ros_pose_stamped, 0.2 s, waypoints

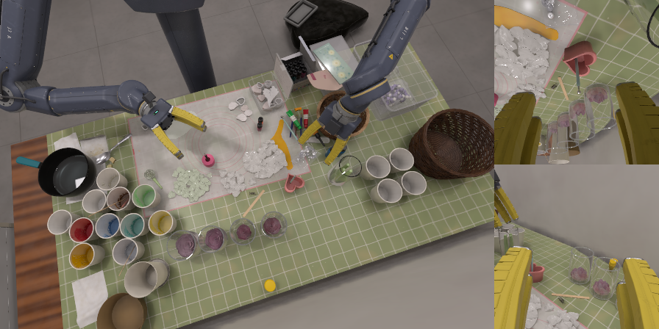R 510 62 251, 65 76 -1, 76 -65 0, 85. L 541 429 195, 32 -32 -89, 71 71 0, 76. Camera 795 225 931, -29 -1 -96, 5 100 -3
right_pose: {position: {x: 0.5105, y: 0.0621, z: 0.2508}, orientation: {x: -0.643, y: -0.299, z: -0.640, w: 0.295}}
right_gripper: {position: 0.0849}
left_pose: {position: {x: 0.5406, y: 0.4292, z: 0.1952}, orientation: {x: 0.372, y: 0.899, z: -0.088, w: 0.214}}
left_gripper: {position: 0.0764}

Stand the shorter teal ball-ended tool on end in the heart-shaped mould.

right_pose: {position: {x: 0.5180, y: 0.0212, z: 0.2603}, orientation: {x: -0.642, y: -0.299, z: -0.641, w: 0.296}}
right_gripper: {position: 0.1102}
left_pose: {position: {x: 0.5405, y: 0.4297, z: 0.1949}, orientation: {x: 0.371, y: 0.899, z: -0.089, w: 0.214}}
left_gripper: {position: 0.1102}
